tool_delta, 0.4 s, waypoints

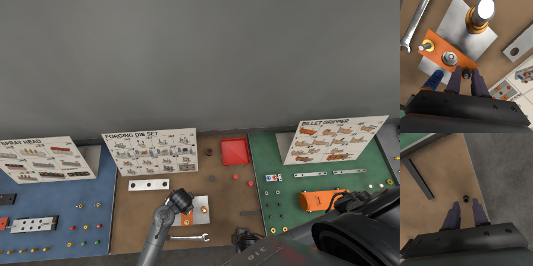R 180 942 -151, 0 100 0, -11 0 -99, 30. L -69 903 4, 0 100 0, -52 0 85, 26. Base. Head -29 69. Camera 995, 0 93 36, 100 0 0

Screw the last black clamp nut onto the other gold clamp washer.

R500500500 L499501500499501392500 B500500500
